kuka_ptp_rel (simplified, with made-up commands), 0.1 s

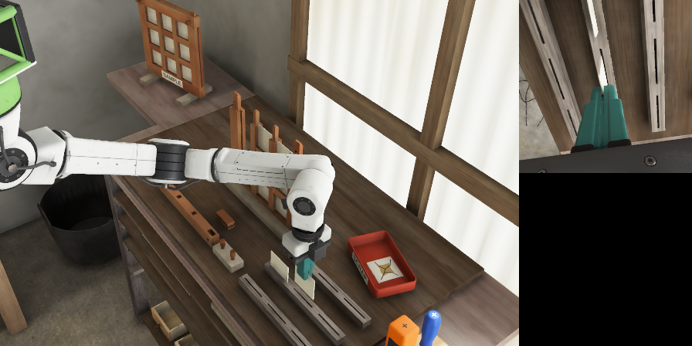R joints 15 58 68 74 -53 -99 35, 659 -446 969, 0 0 -100, 91 -40 0, 0. Torso joints 547. Base. Camera -140 -813 1980, 66 39 -64, 51 -86 0

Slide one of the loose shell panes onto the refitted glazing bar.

PTP_REL {A1 -0.72, A2 0.85, A3 -0.59, A4 1.34, A5 -0.83, A6 -1.60, A7 -0.22}
GRIP(0.0)
